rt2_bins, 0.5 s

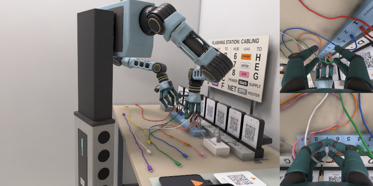R 368 -156 72, -4 1 -100, 41 91 -1, 0, tips 19 -1 128, 19 8 128, -19 11 130, -19 -7 130. L 367 -5 113, 4 -49 -87, 100 10 0, 39, tips 18 27 131, 19 -28 131, -19 -27 131, -19 27 131. Base. Camera -546 -959 407, 58 80 -18, 81 -58 3

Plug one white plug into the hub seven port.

0 128 128 119 128 128 128 255 128 128 128 128 128 128 128 128 128 128 128 128 128 128 128 128 128 128 166 128 128 128 128 128 128 128 128 128 128 128 128 128 128 128
